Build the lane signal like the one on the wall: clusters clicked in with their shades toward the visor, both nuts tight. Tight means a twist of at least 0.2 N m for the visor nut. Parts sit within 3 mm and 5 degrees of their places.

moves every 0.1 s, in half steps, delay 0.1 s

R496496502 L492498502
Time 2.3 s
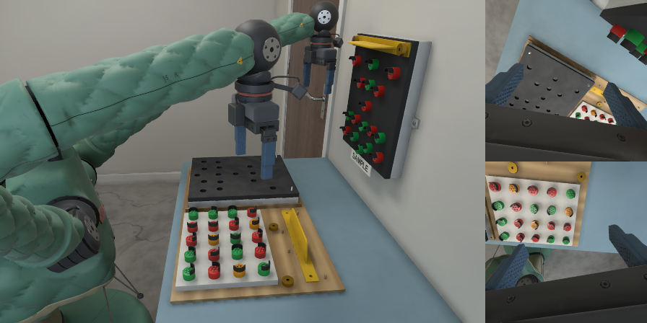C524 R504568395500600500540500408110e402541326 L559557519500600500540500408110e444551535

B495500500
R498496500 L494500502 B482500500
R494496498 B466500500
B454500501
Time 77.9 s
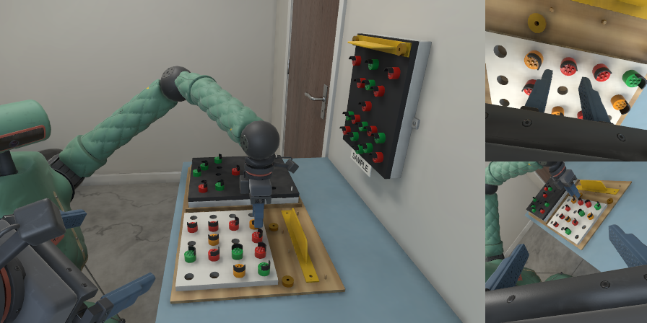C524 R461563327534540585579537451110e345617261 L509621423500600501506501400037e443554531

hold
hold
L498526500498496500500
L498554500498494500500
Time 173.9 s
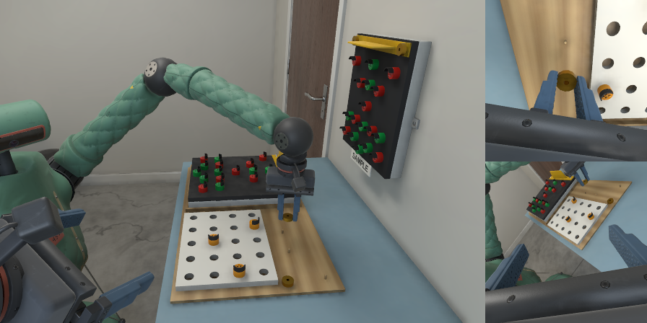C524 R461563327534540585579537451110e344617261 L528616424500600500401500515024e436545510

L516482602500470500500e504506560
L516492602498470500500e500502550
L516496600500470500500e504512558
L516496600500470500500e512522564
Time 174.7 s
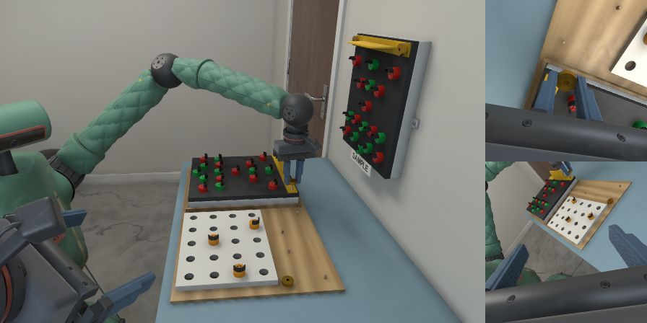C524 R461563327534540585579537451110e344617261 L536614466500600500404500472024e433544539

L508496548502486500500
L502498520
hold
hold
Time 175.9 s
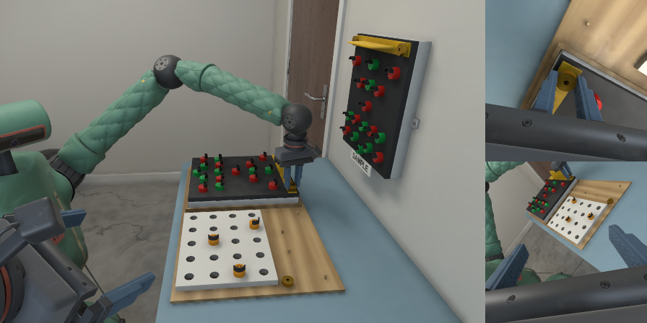C524 R461563327534540585579537451110e344617261 L538623474500600500407500464024e434547545

hold
hold
L498498502
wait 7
L498500500500544500507e526538518
L498500500500588500500e540564540
L496500500500608500500
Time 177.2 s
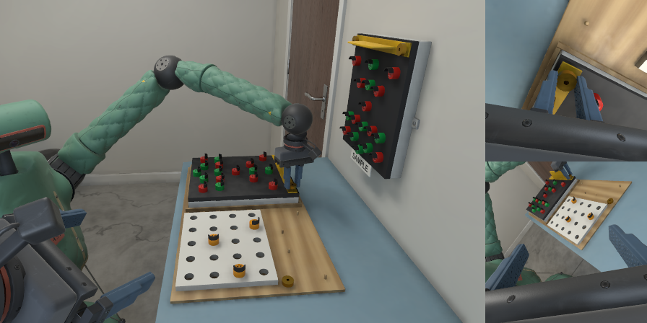C524 R461563327534540585579537451110e344617261 L538623474500600500403500474024e435549547

L496500500500610500500
L496502498500608500500
L496502498498610500500
L496502500498612500500e526546512
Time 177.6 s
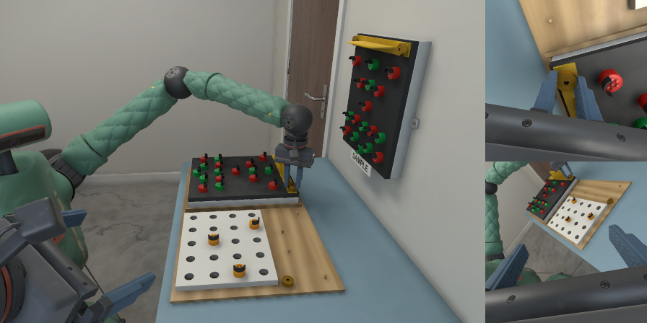C524 R461563327534540585579537451110e344617261 L538623474501600501412500548024e440559555

L494502500500610502500
L494502500500612500500
L494500500500606500500
L494500500500584502500
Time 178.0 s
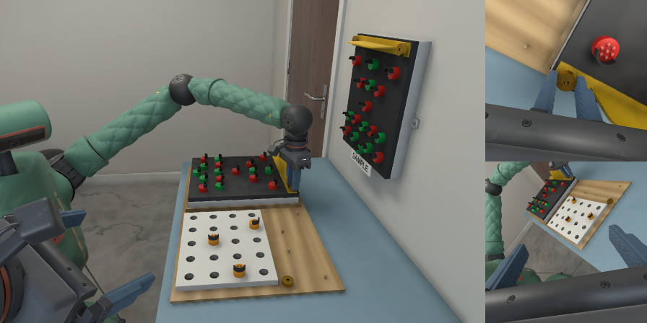C524 R461563327534540585579537451110e344617261 L538623474501600500472500596025e443566559

L494500500500554502500
L494500500500540502500e514516492
L494500502500538502500
L494500502500538500500
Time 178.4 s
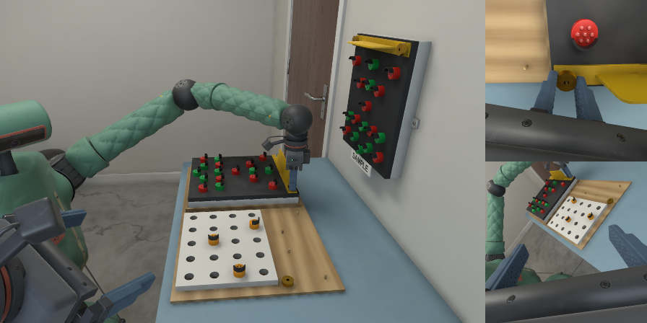C524 R461563327534540585579537451110e344617261 L538623474501600500518500598024e445570561

L494500502500542500500
L494500502500562502500
L494500502500588502500e514518490
L494500502500604502500
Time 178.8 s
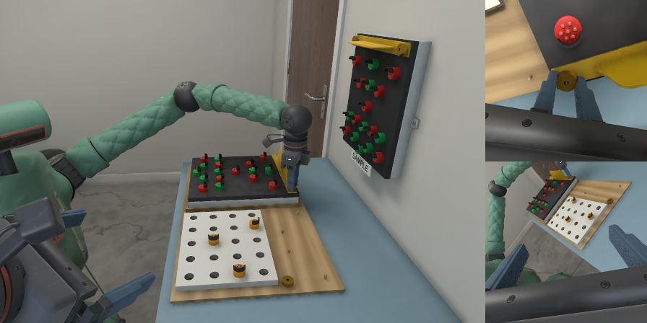C524 R461563327534540585579537451110e344617261 L538623474501600500550500587025e446573562

L494500502502610500500e516526494
L496500502502610500500
L496500502500612500500
L496500504500610502500e518534496
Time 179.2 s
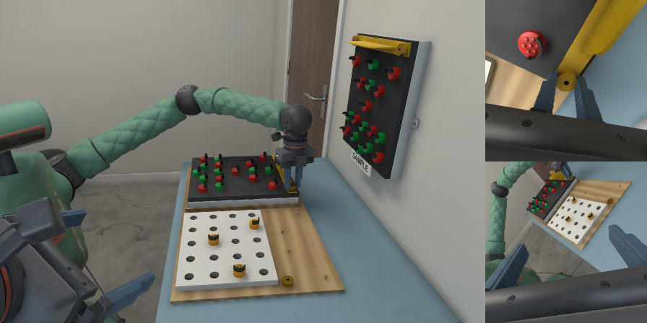C524 R461563327534540585579537451110e344617261 L538623474501600500596499528025e447577563

L496500504500608502500
L496500504502610500500
L496500502502608500500
L498500502500584500500e516524490
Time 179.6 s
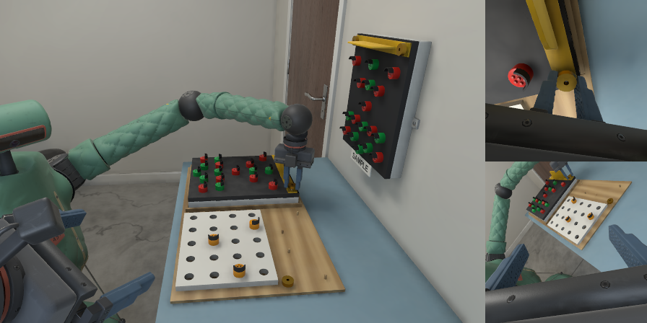C524 R461563327534540585579537451110e344617261 L538623474501600500588499452025e450583565

L498500502500556502500
L498500502500542500500
L498500502500536500500
L498500502500536500500
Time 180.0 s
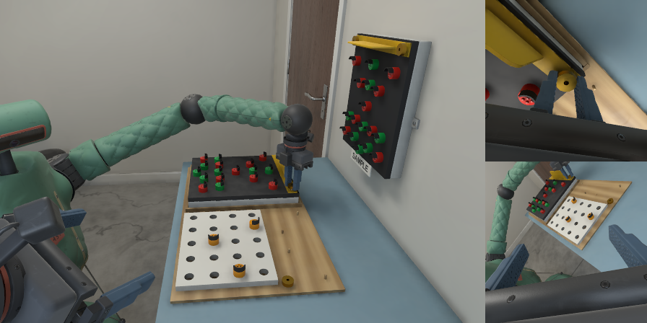C524 R461563327534540585579537451110e344617261 L538623474500600500557499418025e451586565

L498500502500540500500
L498500502500564500500
L498500502500590500500e512520490
L498500502500606500500
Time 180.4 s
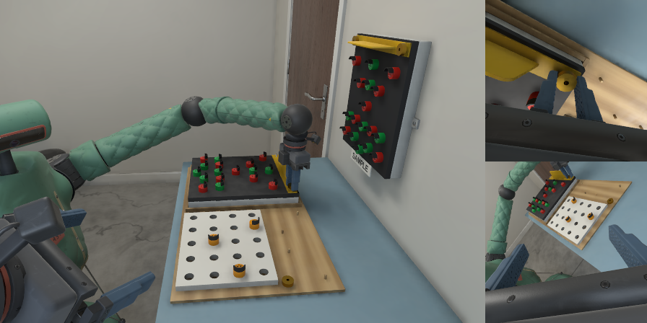C524 R461563327534540585579537451110e344617261 L538623474500600500527500404024e452588565

L498502502502604500500
L498500502500570500500
L498500500500532500500
hold
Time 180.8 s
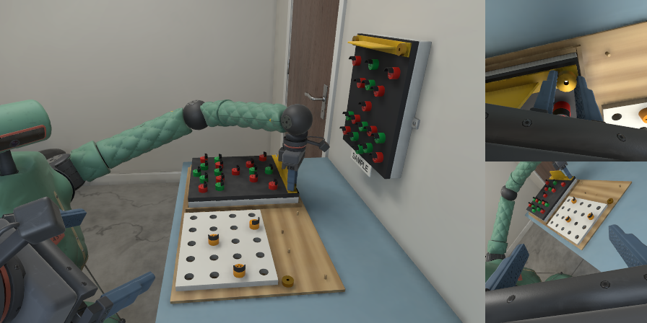C524 R461563327534540585579537451110e344617261 L538623474500600500462500407025e453591566

hold
L498496502
hold
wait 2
L498498500500456500512
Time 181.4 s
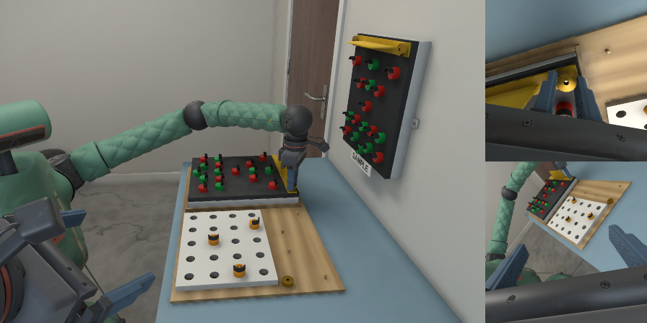C524 R461563327534540585579537451110e344617261 L538623474500600500459500409024e453592566

L498500500500412500500
L498500500500392500500
L498500502500388500500e498482488
L498498502500390500500
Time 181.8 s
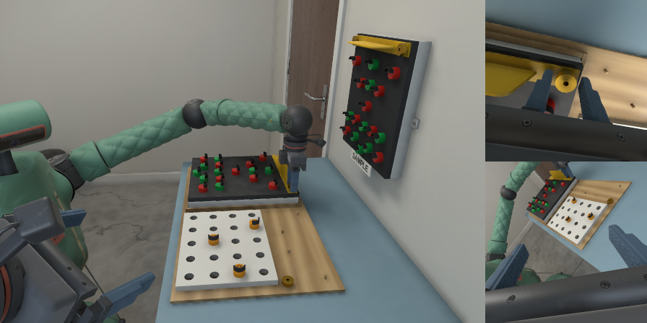C524 R461563327534540585579537451110e344617261 L538624474500600500518500402036e453590565

L498496502500390498500
L498496500498388498500e498482488
L498496502498390500500
L498496502498388500500
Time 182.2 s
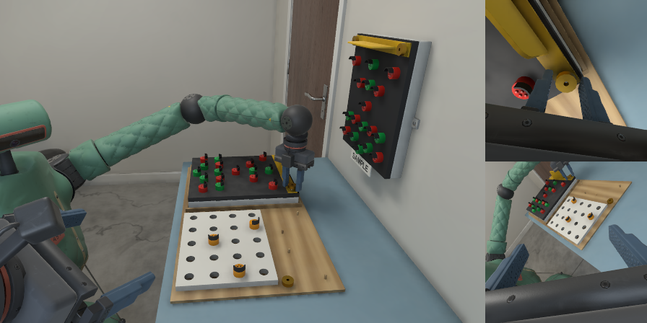C524 R461563327534540585579537451110e344617261 L538624474500600500582500443036e451585565

L498496502500388500500e496478484
L496498502500388500500
L496496502500388500500
L498496502500388500500e496478482
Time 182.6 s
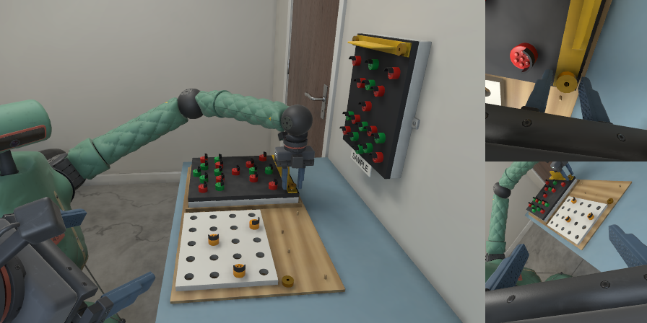C524 R461563327534540585579537451110e344617261 L538624474500600500598500519036e449579564

L500496502500388500500
L498496502498390498500
L498498502498390498500e496476480
L498496502500390500500
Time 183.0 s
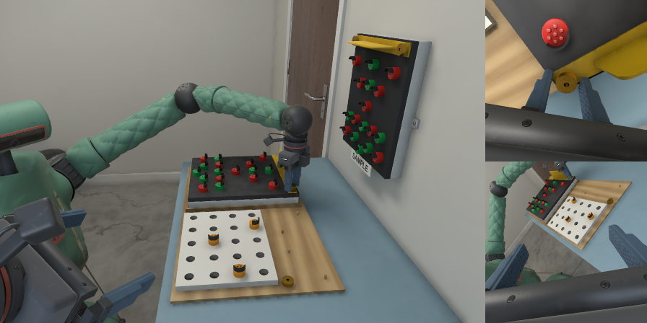C524 R461563327534540585579537451110e344617261 L538624474501600500554500584036e446574563

L498496500500390500500
L498498500500390500500e494474474
L498498502500390500500
L498496502500388500500
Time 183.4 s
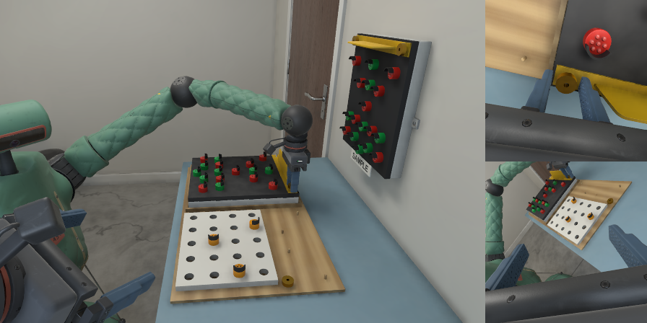C524 R461563327534540585579537451110e344617261 L538624474500600500477500597036e444567560

L496496502498390500500e492472472
L498496502498390500500
L498496502500390500500
L498498500500388500500
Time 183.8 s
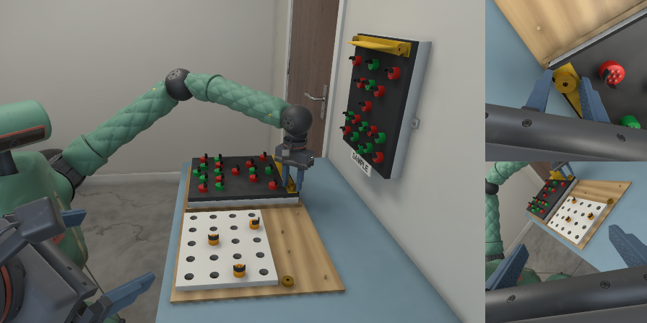C524 R461563327534540585579537451110e344617261 L538624474500600500415500552036e440560556

L498496502500388500500e490468460
L498496502500390500500
L498496502500398500500
L498498502500434500500
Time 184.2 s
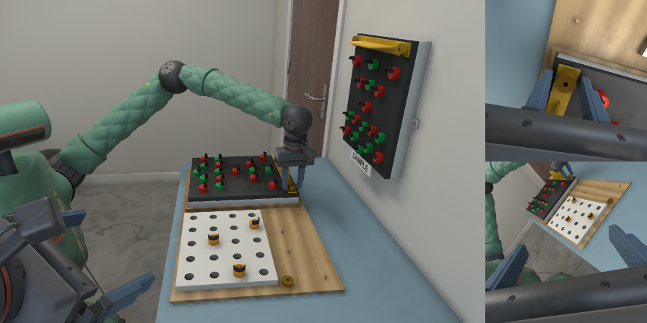C524 R461563327534540585579537451110e344617261 L538624474500600500403500476036e436552550

hold
hold
hold
hold
L496496502500544500485
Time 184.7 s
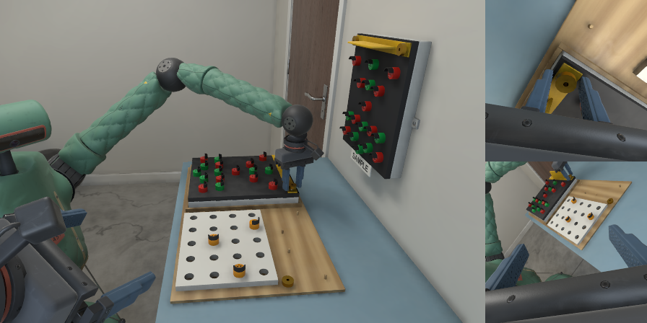C524 R461563327534540585579537451110e344617261 L538624474500600500410500457036e435549547

L498498502500588500500
L500500504500608500500e528544520
L498498500500610500500
L498498500500610498500
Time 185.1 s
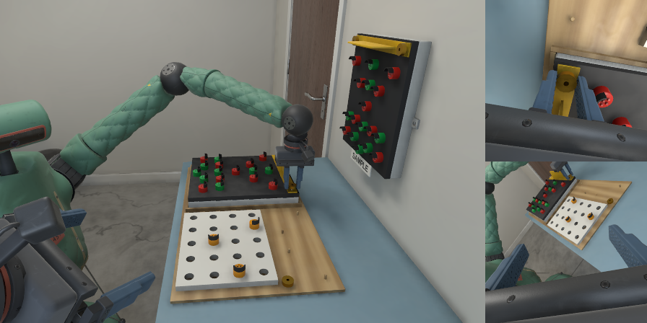C524 R461563328534540585579537451110e344617261 L538624474500600500400500506026e438554552

L496498500500610500500
L496498502500610500500
L496498500500612500500e524542510
L496498500500612500500
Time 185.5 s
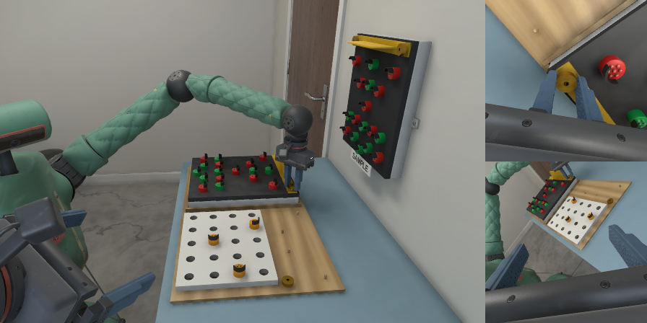C524 R461563327534540585578537451110e344617261 L538624474500600500435500576026e441562557

L496498500500610500500
L496498502500612500500e522542506
L498498502500612500500
L498498502500610500500
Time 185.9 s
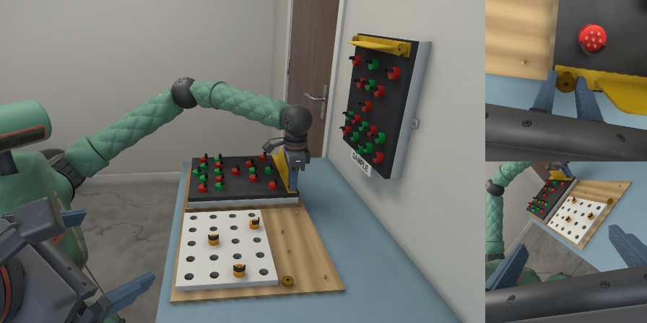C524 R461563327534540585579537451110e344617261 L538624474501600500509500600026e444569561

L498498502500610500500e520536500
L498498502500612500500
L498500502500612500500
L498500502500612500500e520536496
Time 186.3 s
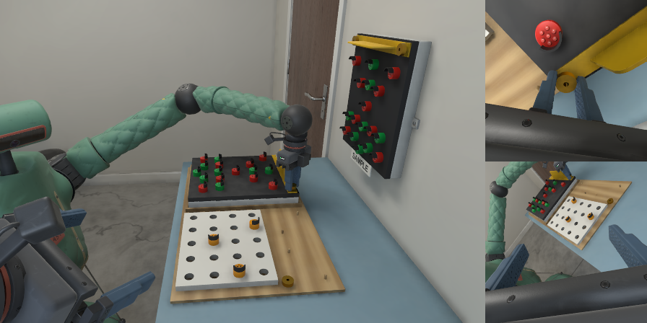C524 R461563327534540585579537451110e344617261 L538624474501600500577499563025e447575563

L498500502500610500500
L498500502500610500500
L498500502502612500500e518530492
L496500502502610500500
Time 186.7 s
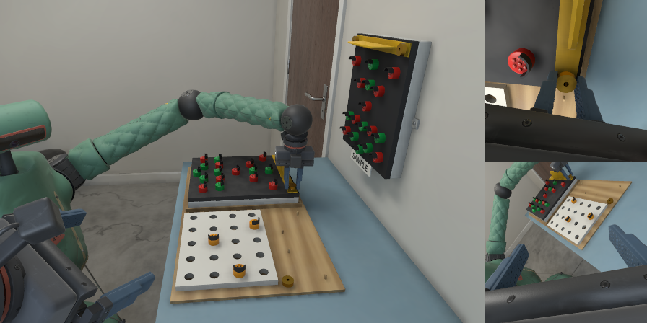C524 R461563327534540585579537451110e344617261 L538624474501600500599499488025e449582565

L496500500502612500500
L496500502500612500500
L496500502500612500500e514526492
L496500502502610500500
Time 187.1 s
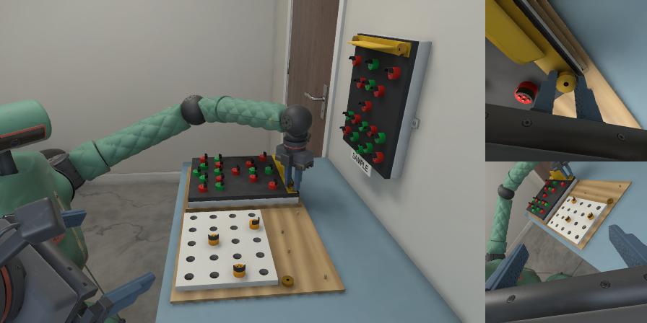C524 R461563327534540585579537451110e344617261 L538624474501600500560499420025e451587566

L496500502502612500500
L496500502502612502500
L496500502502604502500e514522486
L496500502500566500500
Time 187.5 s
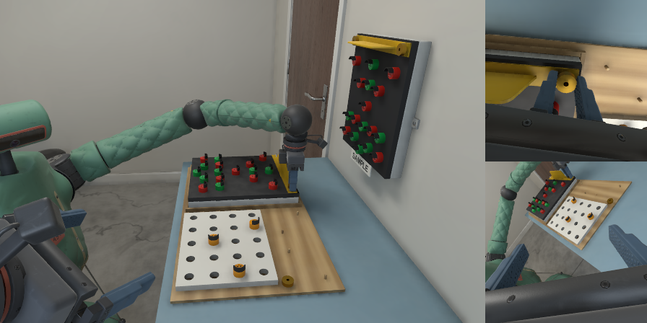C524 R461563327534540585579537451110e344617261 L538624474501600500485500401025e453591566

L496500502500528500500
hold
hold
L498498502500500500500
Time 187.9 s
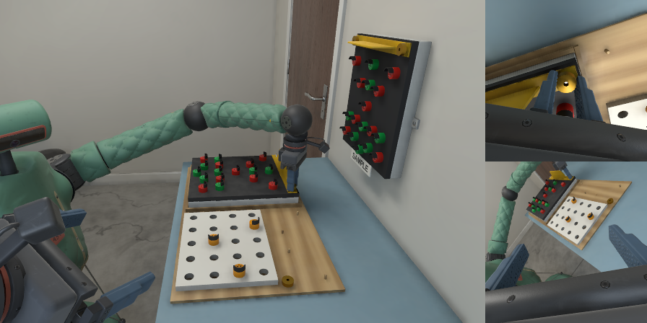C524 R461563327534540585579537451110e344617261 L538624474501600499456500410025e453593566

hold
hold
hold
L498498502500500500500
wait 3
L498498502500490500511e504492486
L498498502500454500500e494466484
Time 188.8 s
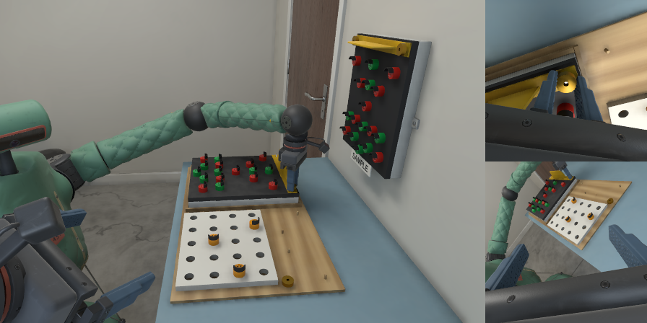C524 R461563327534540585579537451110e344617261 L538624474501600499456500410025e453593566

L496498502500416500500
L496496502500396500500e494470486
L498496502500388502500
L498494500500390500500
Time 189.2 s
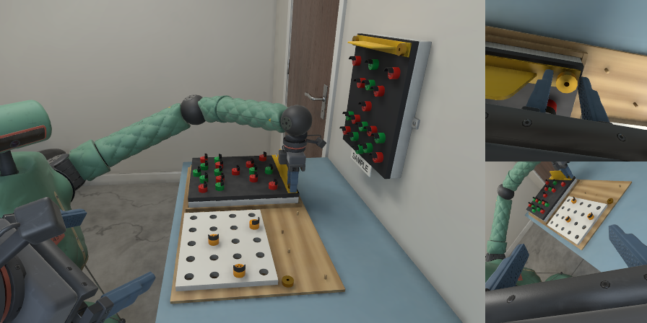C524 R461563327534540585579537451110e344617261 L538624474501600500514500401036e451586565

L498496500500390500500e496478484
L498496502500388500500
L498496502498388500500
L498496502498390498500e496478484
